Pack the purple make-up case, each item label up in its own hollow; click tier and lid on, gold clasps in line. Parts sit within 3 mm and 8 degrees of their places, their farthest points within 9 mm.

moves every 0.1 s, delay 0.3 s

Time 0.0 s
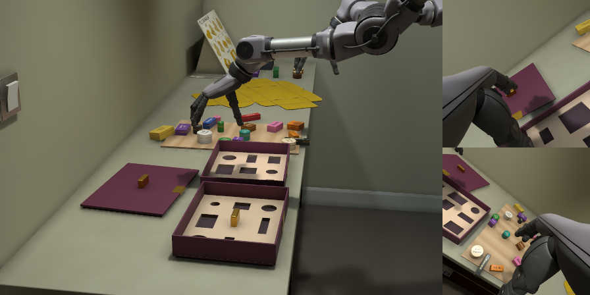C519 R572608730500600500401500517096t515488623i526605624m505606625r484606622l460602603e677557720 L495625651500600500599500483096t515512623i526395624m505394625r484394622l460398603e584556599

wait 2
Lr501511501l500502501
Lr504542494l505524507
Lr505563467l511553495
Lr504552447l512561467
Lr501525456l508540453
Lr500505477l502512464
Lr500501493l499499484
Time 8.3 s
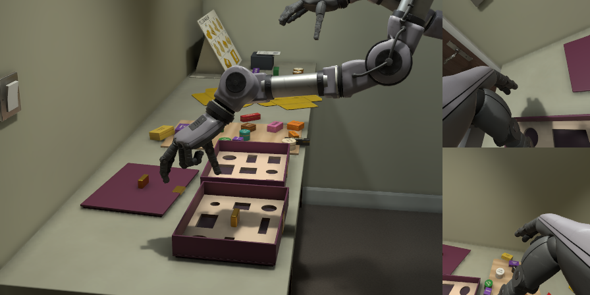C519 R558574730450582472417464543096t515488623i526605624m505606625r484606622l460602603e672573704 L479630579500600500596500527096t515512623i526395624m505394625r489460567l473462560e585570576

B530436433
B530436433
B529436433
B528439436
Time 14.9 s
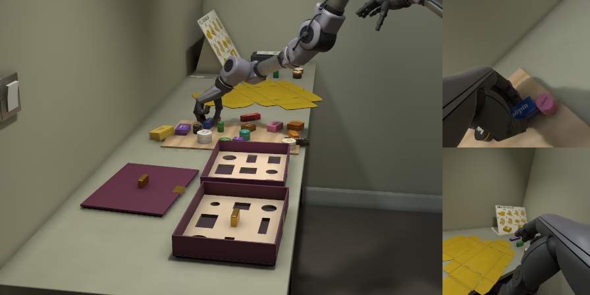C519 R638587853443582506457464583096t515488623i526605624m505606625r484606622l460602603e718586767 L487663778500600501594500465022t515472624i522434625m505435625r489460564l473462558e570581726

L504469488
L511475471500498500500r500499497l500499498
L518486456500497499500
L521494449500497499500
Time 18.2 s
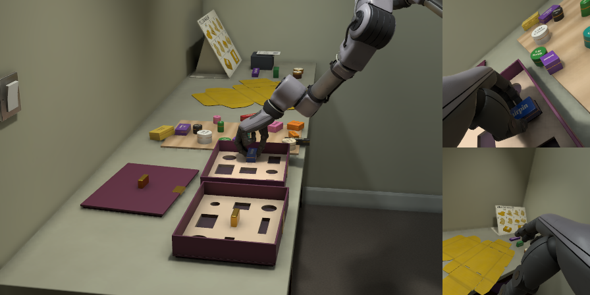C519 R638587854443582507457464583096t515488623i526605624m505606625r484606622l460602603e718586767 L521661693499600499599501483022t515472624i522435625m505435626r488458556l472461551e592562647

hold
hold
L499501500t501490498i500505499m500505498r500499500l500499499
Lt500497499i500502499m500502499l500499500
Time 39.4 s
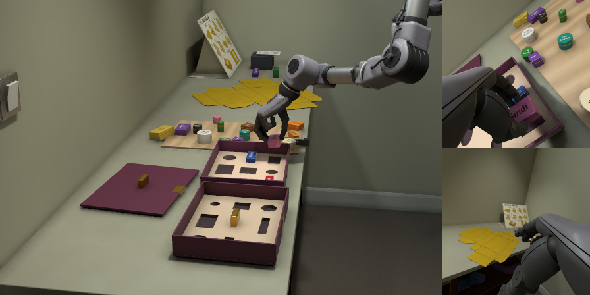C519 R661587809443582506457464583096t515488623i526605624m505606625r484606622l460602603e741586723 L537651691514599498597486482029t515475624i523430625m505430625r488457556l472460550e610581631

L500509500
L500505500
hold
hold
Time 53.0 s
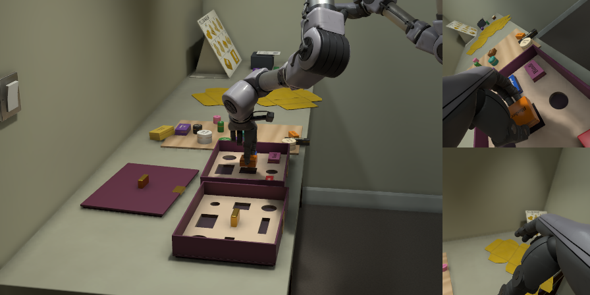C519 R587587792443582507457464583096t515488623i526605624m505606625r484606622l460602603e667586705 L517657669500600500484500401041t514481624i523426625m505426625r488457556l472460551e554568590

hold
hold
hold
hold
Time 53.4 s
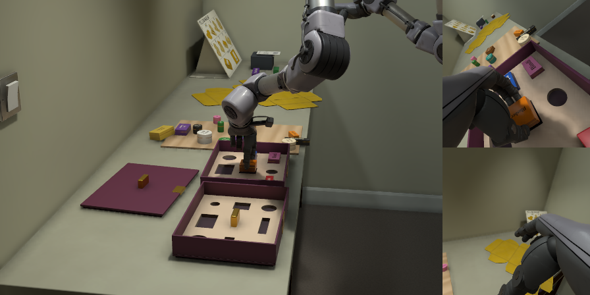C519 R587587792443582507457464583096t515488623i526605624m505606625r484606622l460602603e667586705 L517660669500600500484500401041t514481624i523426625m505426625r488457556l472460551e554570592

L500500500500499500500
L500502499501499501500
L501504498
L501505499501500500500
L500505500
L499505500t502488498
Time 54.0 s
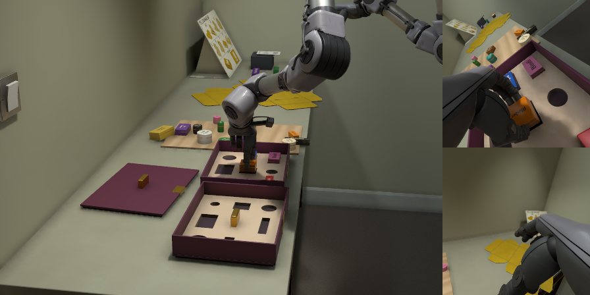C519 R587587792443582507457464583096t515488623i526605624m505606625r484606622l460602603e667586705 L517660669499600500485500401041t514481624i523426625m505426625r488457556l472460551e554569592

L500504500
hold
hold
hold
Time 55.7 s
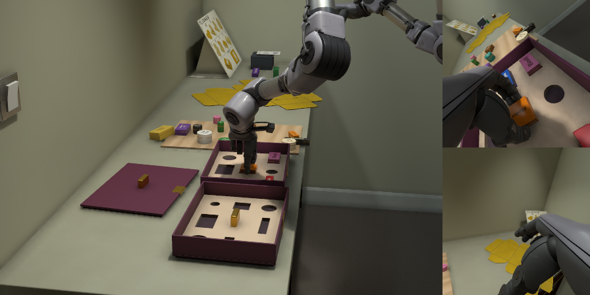C519 R587587792443582507457464583096t515488623i526605624m505606625r484606622l460602603e667586705 L517663668499600501485501401044t515483624i523424625m505424625r488457556l472460551e555570593

Lt500504500m500495500r500502506l501502505
L500498500m500497500r500503507l501502506
L500492500r500502506l500502505
L500484501t500496500i500502500m500502500r500500505l500501505
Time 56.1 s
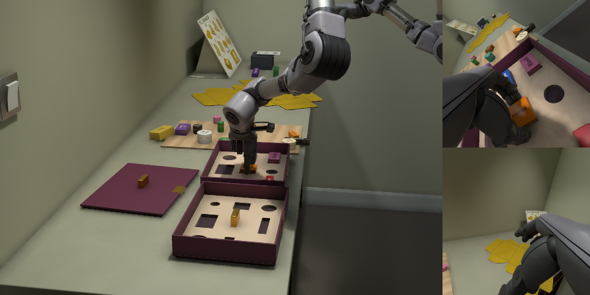C519 R587587792443582507457464583096t515488623i526605624m505606625r484606622l460602603e667586705 L517663668499600501485501401049t515486624i523422625m505421625r488458556l472460551e554570593

L500476504t500494500i500505500m500505500
L499471510500501500500
L497477526500503500500t500499500i500501500m500501500r500500501
L494485543500504500500t501494500i500502500m500502500r500500499l500500499
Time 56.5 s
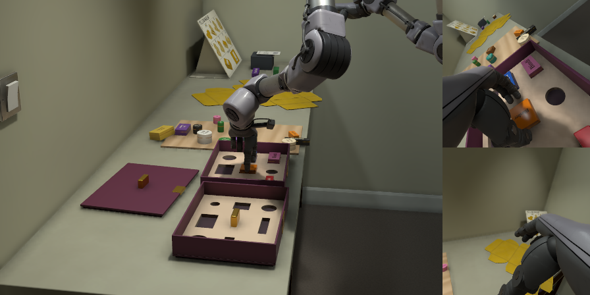C519 R587587792443582507457464583096t515488623i526605624m505606625r484606622l460602603e667586705 L517660668499600501485501401053t515488624i524419625m505419625r489460564l473463558e554569591

L493492554500505500500t500499500i500501500r500501500l500499500
L494497553499505500500t500498500i500502500
L494500553499505499500t500502500i500501500r500500501
L494500552500505499500t500501500i500500501
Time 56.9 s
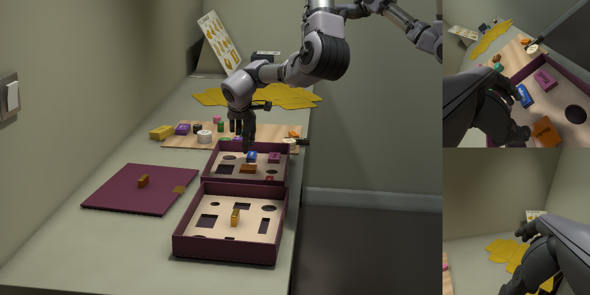C519 R587587792443582507458464583096t515488623i526605624m505606625r484606622l460602603e667586705 L516650679499600501482501402045t515483624i523423625m505422625r489460566l473463560e555572595

L494500549500505500500i500499500l500501500
L495501542500504500500
L496504536500504500500
L496506528500503500500
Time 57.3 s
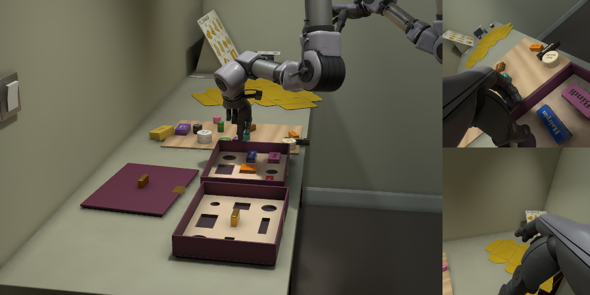C519 R587587792443582507458464583096t515488623i526605624m505606625r484606622l460602603e667586705 L513649702500600500474500403042t515482624i523425625m505424625r489460566l473462560e557585620

L497507519
L499507511500501500500
L500505504
hold
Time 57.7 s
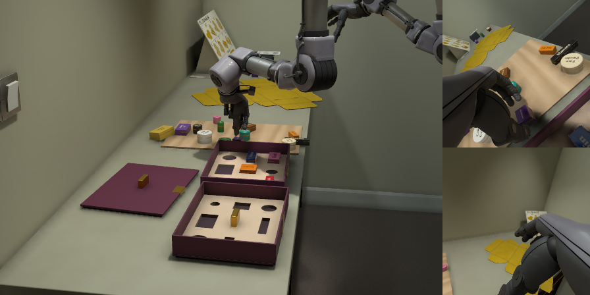C519 R587587792443582507458464583096t515488623i526605624m505606625r484606622l460602603e667586705 L511651718500600500468500405043t515482624i523424625m505424625r489460566l473463560e555589638

hold
L500500500
hold
L499504500
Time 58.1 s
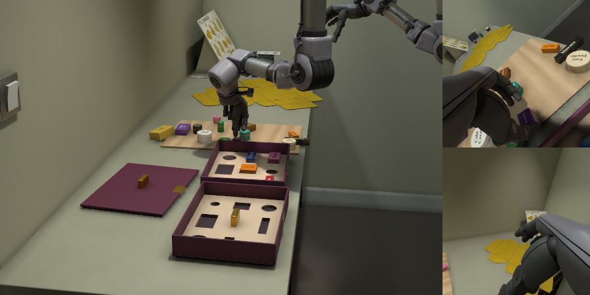C519 R587587792443582507457464583096t515488623i526605624m505606625r484606622l460602603e667586705 L511653721500600500468500405043t515482624i523424625m505424625r489460566l473463560e555589642

L499510500
L499514500
L499516500500500501500
L500514500t500496500i500504500m500504500
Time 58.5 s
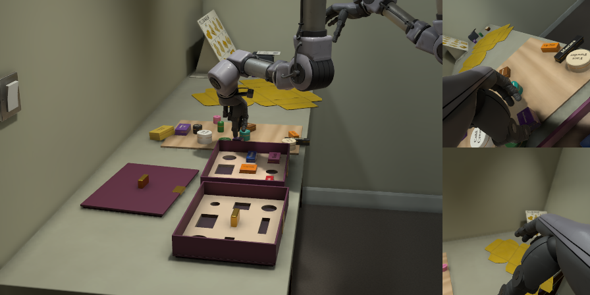C519 R587587792443582507457464583096t515488623i526605624m505606625r484606622l460602603e667586705 L511654721500600500468500405043t515482624i523424625m505424625r489460566l473463560e555589642

L500509500t500493500i499507500m500507500
L500504500t500490500i499510500m500510500
Lt500499500i500501500m500501500
Lt500495499i500502499m500502499r500500499l500500499
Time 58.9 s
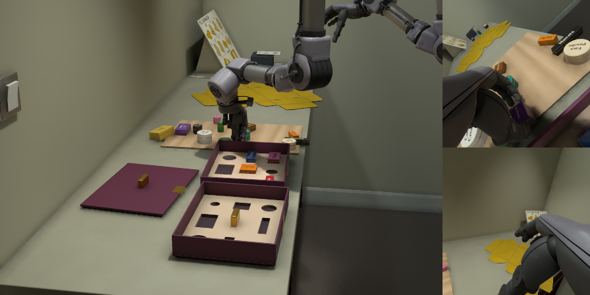C519 R587587792443582507457464583096t515488623i526605624m505606625r484606622l460602603e667586705 L511660721500600500468500405039t515480624i523426625m505426625r489460566l473463560e554589643

L500500500t501490498i500503499m500504498r500500497l500500497
Lt501486497i499507499m500507498
Lt501489497r500500497
Lr500500497l500500498
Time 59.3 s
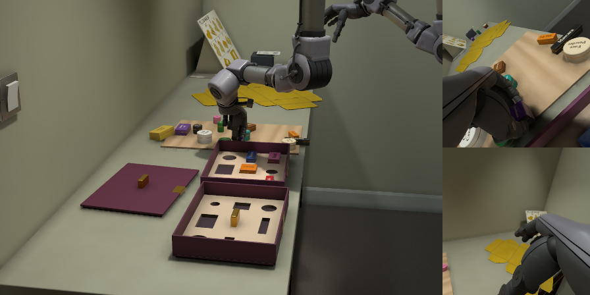C519 R587587792443582507457464583096t515488623i526605624m505606625r484606622l460602603e667586705 L511661720499600500468500405028t515474624i522431625m505431625r489460566l473463559e554589643

L500496500t501489497i500506498m500506498l500500498
L500489500r500500497l500500498
L500479500r500500497l500500498
L500470500
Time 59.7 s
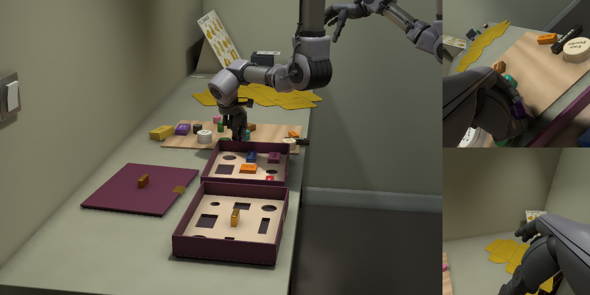C519 R587587792443582507457464583096t515488623i526605624m505606625r484606622l460602603e667586705 L511661720500600500468500405025t515472624i522432625m505432625r489460562l473463556e554589643

L498467489r500499497l500499498
L495471472500498500500
L492481456499497500500
L491492450499497499500i500506499r500499499l500499499
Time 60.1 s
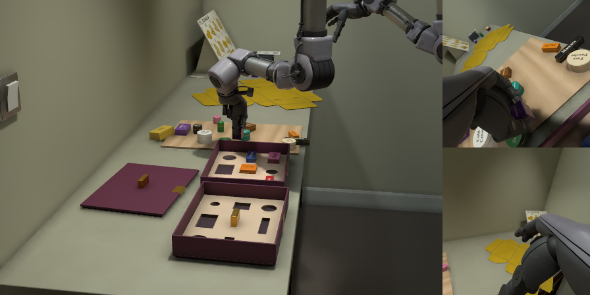C519 R587587792443582507457464583096t515488623i526605624m505606625r484606622l460602603e667586705 L511651720499600500468500405025t515473624i522432625m505433625r489460559l473463554e555589642

L490498447499497499500
L489500446499497500500
L490500446499496500500r500499499l500499499
L490500447499496500500
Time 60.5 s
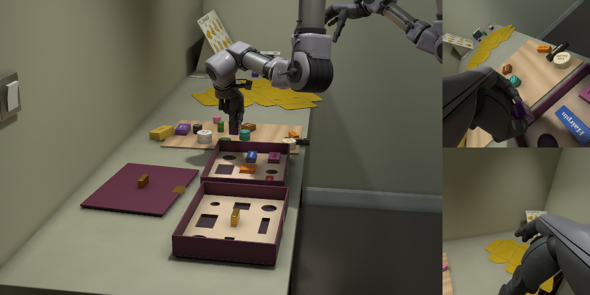C519 R587587792443582506457464583096t515488623i526605624m505606625r484606622l460602603e667586705 L507644702499600499472499404025t515473624i522432625m505433625r488458557l473461552e551586622

L490501446498497500500
L490501446498497500500
L490501447499497500500
L490502448499497500500
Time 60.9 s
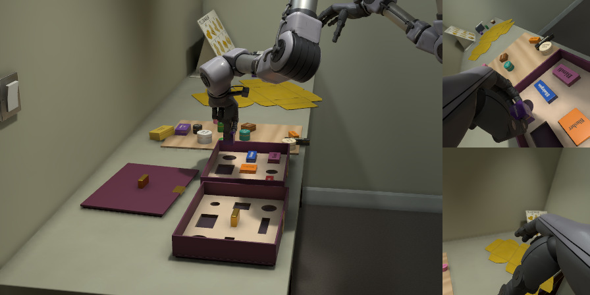C519 R587587792443582506457464583096t515488623i526605624m505606625r484606622l460602603e667586705 L503644679499600497477497403025t515473624i522432625m505433625r488457556l472460551e539571596

L491508452499497500500
L492515461500497501500
L495522474
L498525489
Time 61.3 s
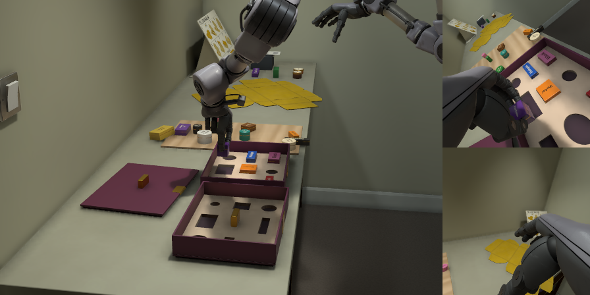C519 R587587792443582506457464583096t515488623i526605624m505606625r484606622l460602603e667586705 L498644656500600495481495402025t515473624i522432625m505433625r488457555l472460551e523548579

L500523499499500500500
L500517501
L500511500
L500506500
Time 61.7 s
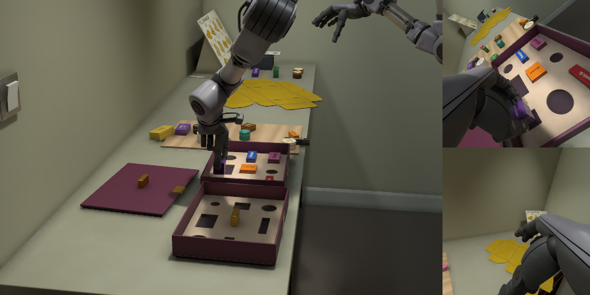C519 R587587792443582507457464583096t515488623i526605624m505606625r484606622l460602603e667586705 L496654647499600496483496401025t515473624i522432625m505433625r488457555l472460551e522546578

hold
L500501500
hold
L500500500
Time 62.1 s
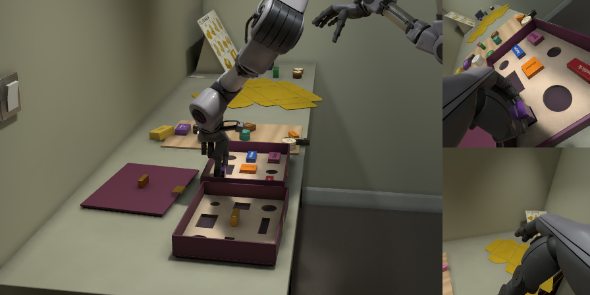C519 R587587792443582507457464583096t515488623i526605624m505606625r484606622l460602603e667586705 L497658647499600495483495402025t515473624i522432625m505433625r488457555l472460551e527552581

hold
L500500500501500499500
L499502500
L499503500501501499500
L500505500
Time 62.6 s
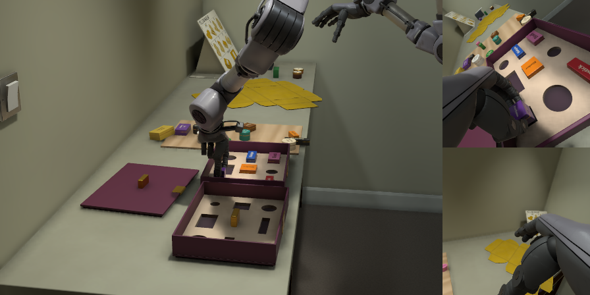C519 R587587792443582507457464583096t515488623i526605624m505606625r484606622l460602603e667586705 L497658647499600495483495402025t515473624i522432625m505433625r488457555l472460551e527552581

L500505500
L500505500t500489498
L500504500
hold
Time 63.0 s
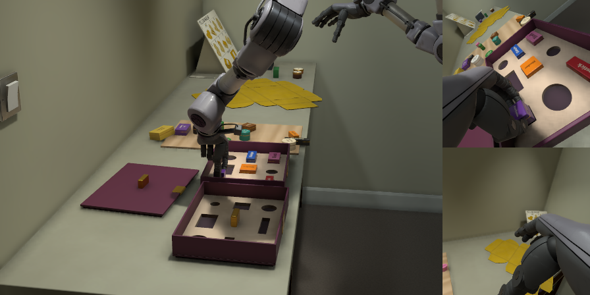C519 R587587792443582507457464583096t515488623i526605624m505606625r484606622l460602603e667586705 L496660647500600496482496402025t515473624i522432625m505433625r488457555l472460551e526553582

hold
Lt501489497
L500500500t500495499i500503500m500503500
Lt500501500i500499500m500500501
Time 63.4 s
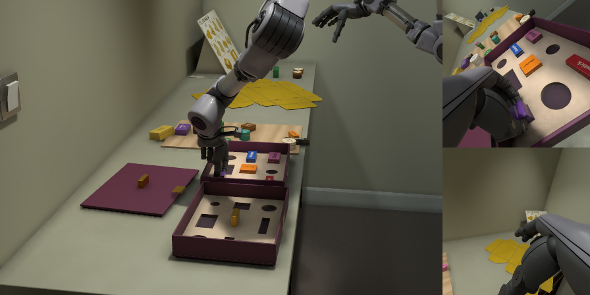C519 R587587792443582507457464583096t515488623i526605624m505606625r484606622l460602603e667586705 L496661647500600496482496402025t514473624i522433625m505433625r488457555l472460551e527555583

Lm500499500
Lt500501500
L500499500i500499500m500499499
Lt500501500i500498500m500498500
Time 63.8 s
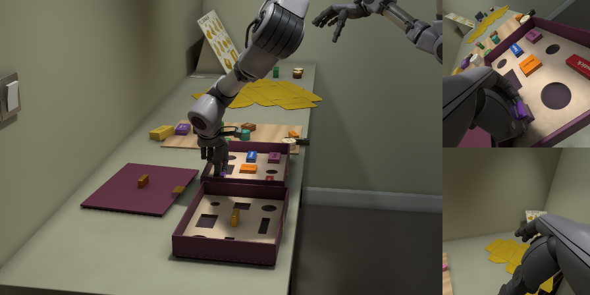C519 R587587792443582507457464583096t515488623i526605624m505606625r484606622l460602603e667586705 L496661647500600496482496402027t514474624i522432625m505432626r488457555l472460551e527555583

Lt500505500i500495500m500495500r500500501l500500501
Lr500501505l500501504
Lt501504500m500497500l501502505
L500499500r500501505l501502506
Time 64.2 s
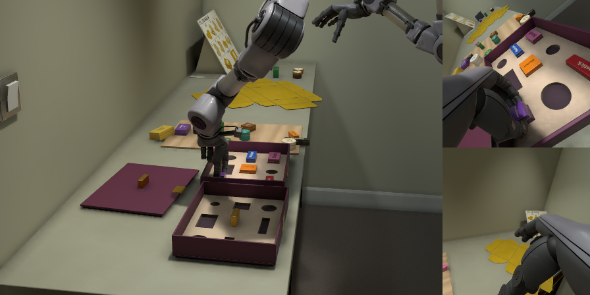C519 R587587792443582507457464583096t515488623i526605624m505606625r484606622l460602603e667586705 L496661647500600496482496402030t514475624i523430625m505430625r488457555l472460551e527555583

L500493500r500501505
L500485501t500502500i500499500m500498500r500501505l500500503
L499476503500501500500t500505500i500495500m500495500r500501504
L500472510500502500500t500507500i501493500m500493500
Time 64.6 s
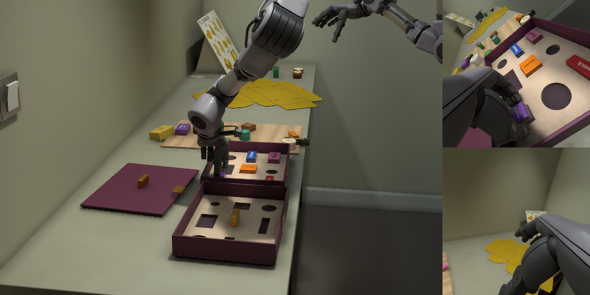C519 R587587792443582507457464583096t515488623i526605624m505606625r484606622l460602603e667586705 L496661647500600496482496402038t515480624i523426625m505426625r488458561l473463557e527555583

L501476527500506500500
L503485542501511500500
L504493551501513500500
L503498554501513500500
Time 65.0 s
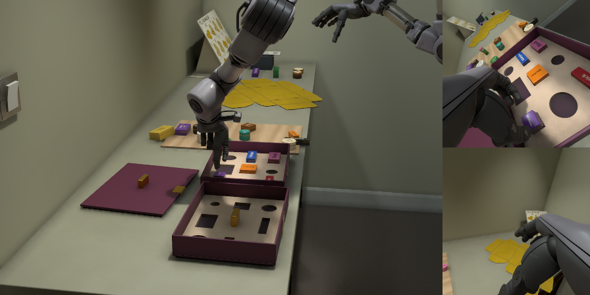C519 R587587792443582506457464583096t515488623i526605624m505606625r484606622l460602603e667586705 L496651650500600496480496402049t515485624i523421625m505421625r489460566l473462559e521546579

L503500553501513499500
L502500553501513499500
L502499554501514500500
L503499553501514500500
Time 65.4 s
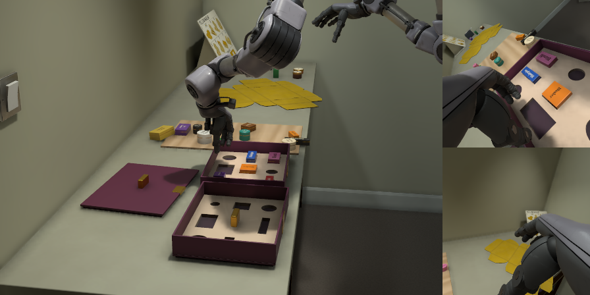C519 R587587792443582507458464583096t515488623i526605624m505606625r484606622l460602603e667586705 L498648672499600497462497408052t515487624i524419625m505419625r489460566l473462559e527562589

L503500553501513500500
L502501550501512500500
L502501547500512499500
L502503541500510499500
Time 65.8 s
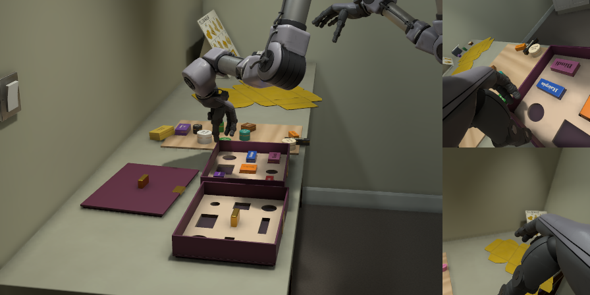C519 R587587792444582507458464583096t515488623i526605624m505606625r484606622l460602603e667586705 L499648695500600499444499417052t515487624i524419625m505419625r489460566l473462559e533580614

L502506534500509500500
L502509527500507500500
L501510517500504500500
L500509508500502501500
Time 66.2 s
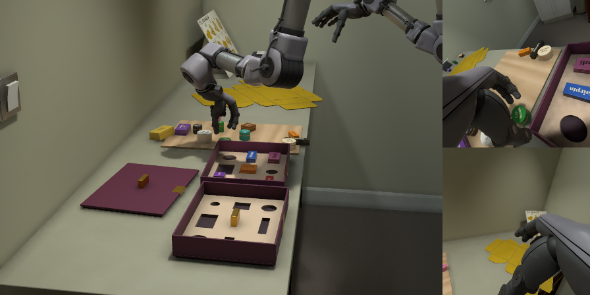C519 R587587792443582507458464583096t515488623i526605624m505606625r484606622l460602603e667586705 L500649714501600500431500428052t515487624i524419625m505419625r489460566l473462559e535587639

L501506503
hold
hold
L500501499
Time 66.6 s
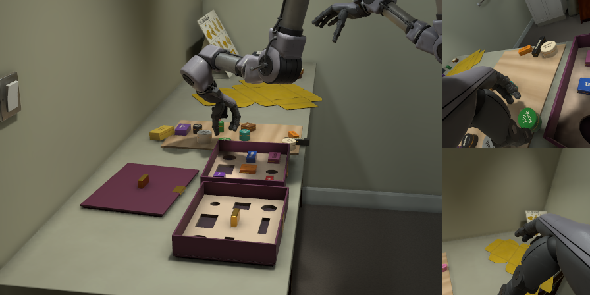C519 R587587792443582507457464583096t515488623i526605624m505606625r484606622l460602603e667586705 L501653721500600500427500432052t515487624i524419625m505419625r489460566l473462559e535587651

L499507499
L499513499
L499516500501500500500
L500517501t500497500i500502500m500501500
L500513500t500493500i499505500m500505500
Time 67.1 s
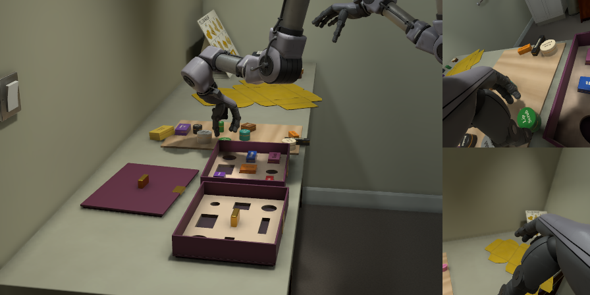C519 R587587792443582507457464583096t515488623i526605624m505606625r484606622l460602603e667586705 L501654721500600500427500432052t515487624i524419625m505419625r489460566l473462559e535587652

L500508500i499509500m500508500
Lt500495500i499510500m500511500
Lt500496500i500504500m500505500
Lt500496500i500504500m500504500
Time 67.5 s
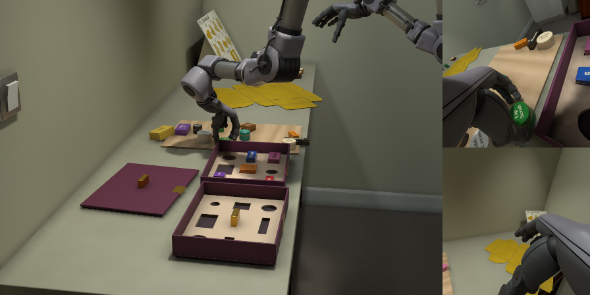C519 R587587792443582507457464583096t515488623i526605624m505606625r484606622l460602603e667586705 L501661721500600500427500432048t515484624i523421625m505420625r489460566l473462559e535587654

Lt500498500i500501500m500500499
Lt501494499i500503500m500503499r500500499l500500499
Lt501489498i500505499m500505499r500500497l500500497
L500499500t501488498i500506499m500506499
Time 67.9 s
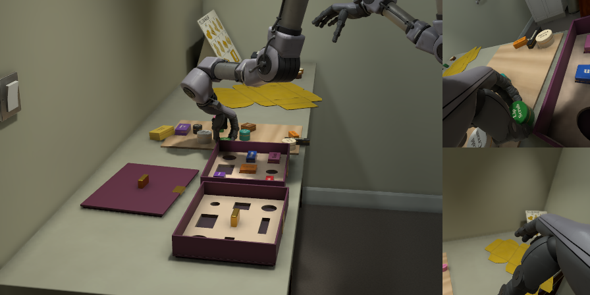C519 R587587792443582507457464583096t515488623i526605624m505606625r484606622l460602603e667586705 L500662721500600500427500432036t515480625i523429625m505429625r489460566l473462559e534587654

L500494500t501487497i499508498m500508498r500500497
L500486500r500500497l500500498
L500477500l500500498
L500471497r500500497l500500498
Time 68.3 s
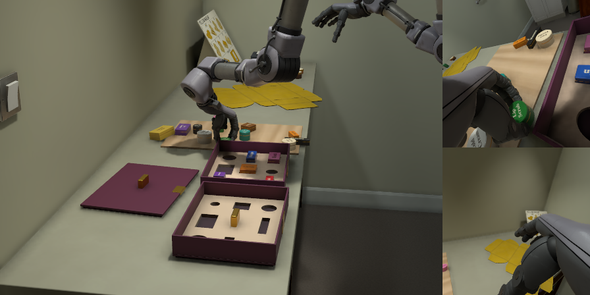C519 R587587792443582507457464583096t515488623i526605624m505606625r484606622l460602603e667586705 L501662721500600500427500432034t515478624i523429625m505429625r489460563l473462557e535587654

L502471483500502499500r500499497l500499498
L505478467500504499500
L506488456499505499500r500499497l500499498
L506499454500506499500
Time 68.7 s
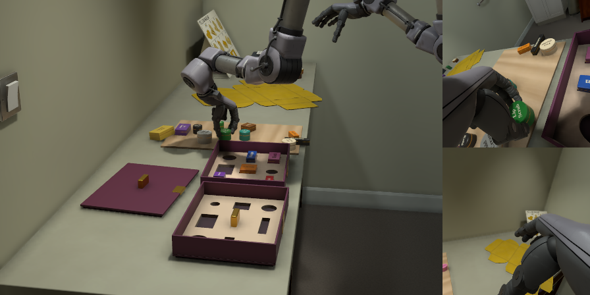C519 R587587792443582507457464583096t515488623i526605624m505606625r484606622l460602603e667586705 L501653720500600501427500432033t515479624i523430625m505430625r489460560l473462554e535587650

L506509460500506500500
L505516468500504500500r500499499l500499499
L503521482
L500523493
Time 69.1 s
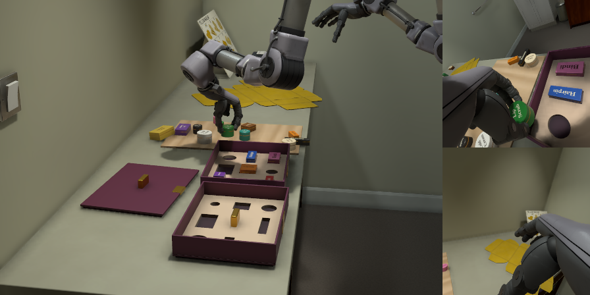C519 R587587792443582506457464583096t515488623i526605624m505606625r484606622l460602603e667586705 L503647704500600501422501437033t515479624i523430625m505430625r488458557l473461552e534586632

L500519500
L500513501500501500500
L500508500
L500504500
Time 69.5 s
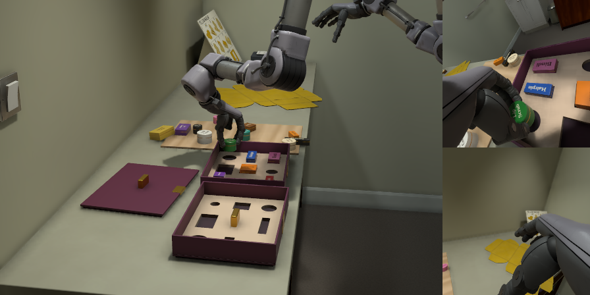C519 R587587792443582507457464583096t515488623i526605624m505606625r484606622l460602603e667586705 L504655695500600501420501440033t515479624i523430625m505430625r488457556l472460551e535585627

hold
hold
hold
L500501500
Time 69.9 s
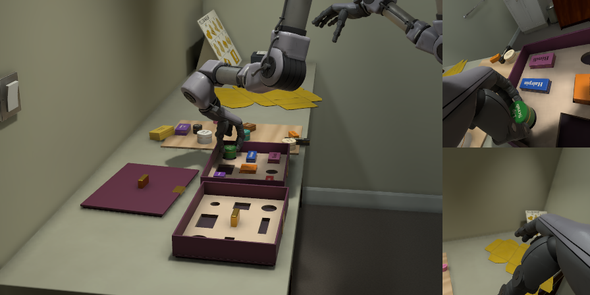C519 R587587792443582507457464583096t515488623i526605624m505606625r484606622l460602603e667586705 L504659695501600501419501441033t515479624i523430625m505430625r488457556l472460551e535586629

L500502500
L500503500500500501500
L500504500
L500506500
L499506500
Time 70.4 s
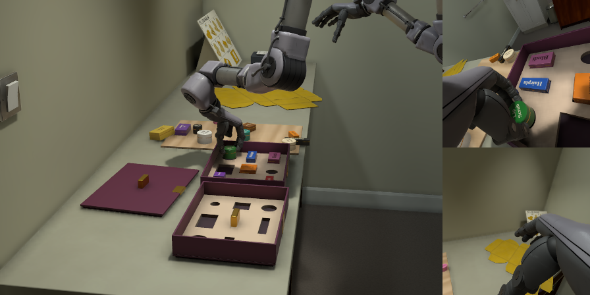C519 R587587792443582507457464583096t515488623i526605624m505606625r484606622l460602603e667586705 L504660695500600501419501441033t515479624i523430625m505430625r488457556l472460551e535586629

L500504500
L500501500
hold
hold
